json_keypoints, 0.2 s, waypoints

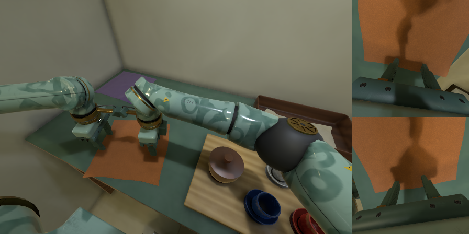R 401 191 39, -1 0 -100, 96 29 -1, 54. L 353 366 37, 1 0 -100, -96 -28 -1, 54. Base. Head 22 47. Camera 195 30 449, 63 25 -73, 37 -93 0
{"right": {"points": [402.3, 190.2, 158.5, 366.2, 179.9, 38.8, 436.6, 201.1, 38.3]}, "left": {"points": [351.5, 366.1, 157.3, 317.1, 355.4, 36.9, 388.6, 376.4, 37.7]}, "base": [0.0, 0.0, 0.000], "head": [0.383, 0.822]}

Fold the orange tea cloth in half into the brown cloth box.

{"right": {"points": [401.7, 190.0, 144.0, 365.7, 179.8, 24.2, 436.2, 201.0, 23.8]}, "left": {"points": [350.7, 366.1, 143.7, 316.6, 355.3, 23.3, 388.0, 376.3, 24.2]}, "base": [0.0, -0.1, 0.000]}
